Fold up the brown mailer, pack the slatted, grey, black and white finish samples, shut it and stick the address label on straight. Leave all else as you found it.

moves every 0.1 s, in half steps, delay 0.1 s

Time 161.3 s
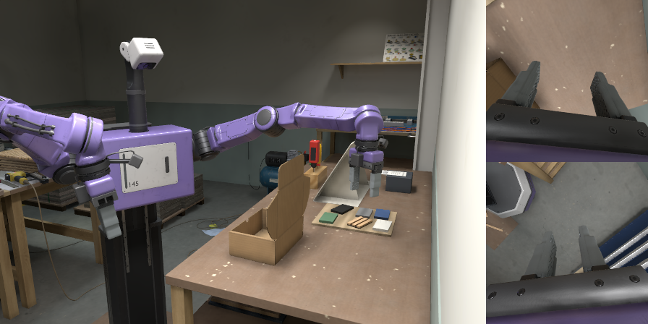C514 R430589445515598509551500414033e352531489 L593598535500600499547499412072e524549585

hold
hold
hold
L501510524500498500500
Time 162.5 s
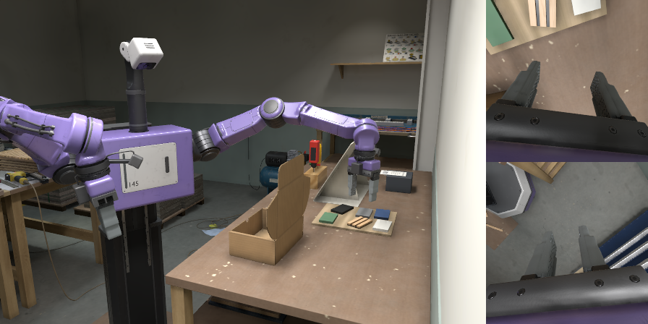C514 R430590445515598509551500414033e352531489 L601613566500600499561499420072e529544609

L529574623500484500500
L520576592502488501500e512534529
L510570556503492499500
L504548523
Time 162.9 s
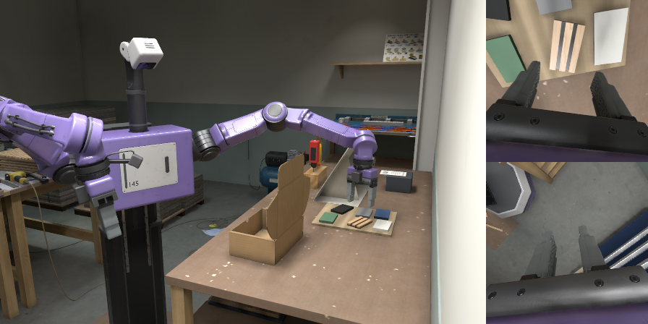C514 R430589445515598509551500414033e352531489 L607628586500600500568500427072e532550621

hold
hold
L495500502
hold
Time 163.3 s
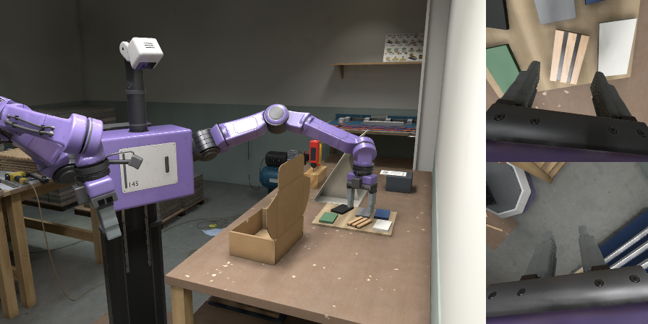C514 R430590445515598509551500414033e352531489 L607631587500600500568500427072e533551621

hold
L497530501500500500494
L497558501
L499576504499500502497
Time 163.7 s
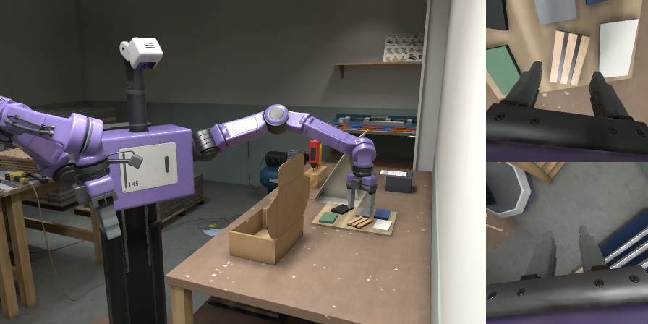C514 R430590445515598509551500414033e352531489 L607635587500600501568500427066e533553620

L499570502
L499546502
hold
hold
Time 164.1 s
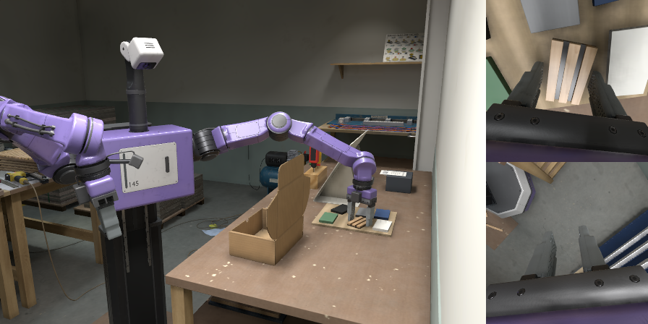C514 R430590445515598509551500414033e352531489 L607644587499600500568501427064e535559619

L496498500499500497494
hold
L497500503500500500494
L497500503500500500500
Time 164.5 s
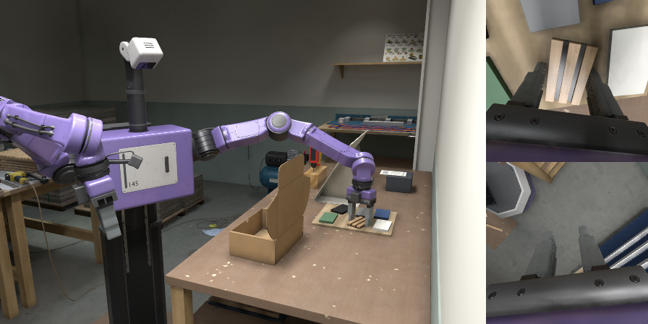C514 R430590445515598509551500414033e352531489 L607644587500600500568500427052e535558619

L497498503500500500494
L497498501
L497498501500500500494
hold
hold
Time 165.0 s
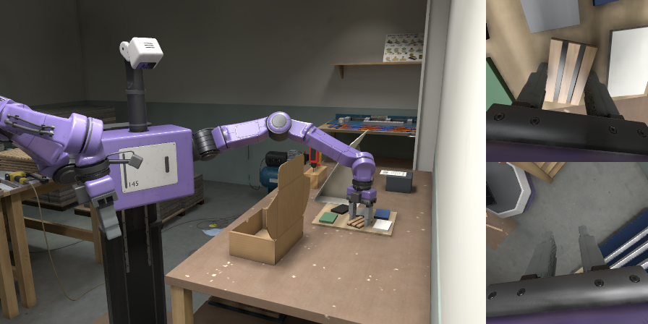C514 R430590445515598509551500414033e352531489 L607644587500600500568500427051e535558619

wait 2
L495498502
hold
L495498502
L495498502
hold
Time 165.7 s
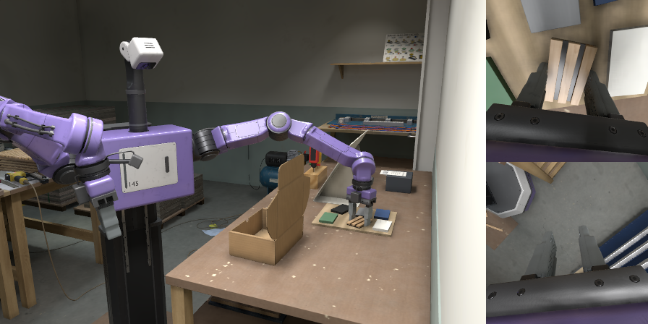C514 R430590445515598509551500414033e352531489 L607644588500600500568500427051e535558620

hold
hold
Le501510503
Le502522518
Le504530523
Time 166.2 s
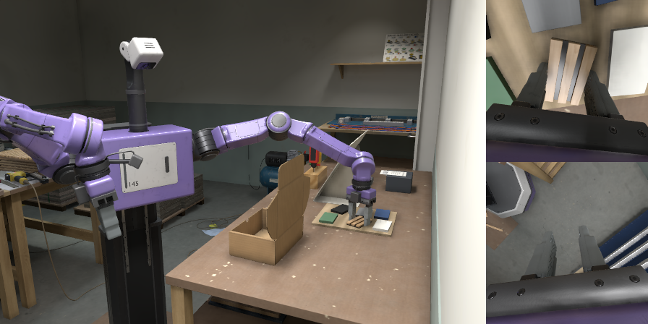C514 R430590445515598509551500414033e352531489 L607644587500600500568500427051e535559621

Le504532523
Le503532520
Le502532518
Le503534514
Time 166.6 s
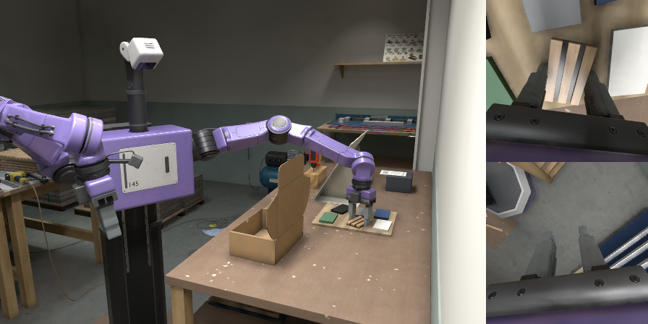C514 R430589445515598509551500414033e352531489 L607644588500600500568500427051e535564626

Le502532512
Le503532508
Le502530507
L496496500
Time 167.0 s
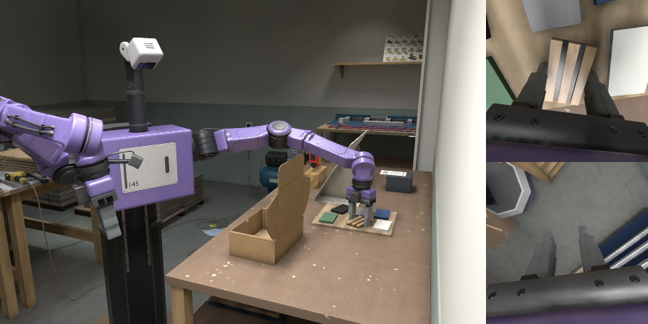C514 R430590445515598509551500414033e352531489 L607644588500600500568500427051e535570629

L494478504e499508508
L490454509e495498519
L470432531500496500500
L450420556500494500500
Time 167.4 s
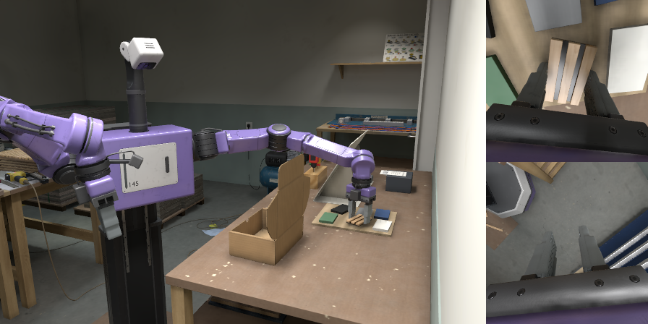C514 R430590445515598509551500414033e352532489 L606640589500600500568500427051e534570635

L425428582500492500500
L408446601500492500500
L398460610499490502500
L397466614501490503500e421574602
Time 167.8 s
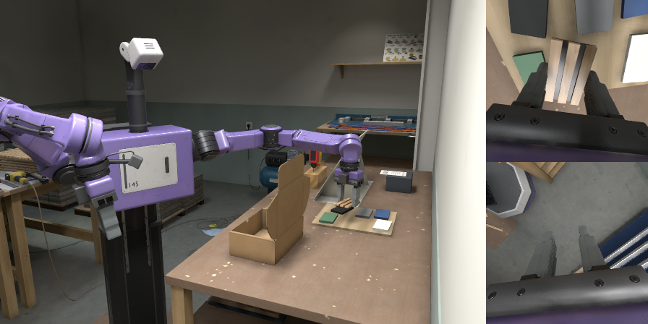C514 R430589445515598509551500414033e352532489 L594628603501600499571499430051e524579657

L394466611501490503500
L389466600501490503500
L380468558501488503500
L376474505501488503500
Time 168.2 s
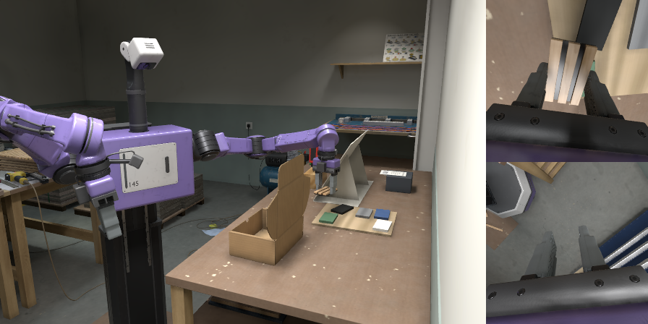C514 R430590445515598509551500414033e352531488 L576622621501600499576498435051e508589672

L383484443501488503500
L396494399501490503500e512500492
L407498375501490503500
L410500368501490503500
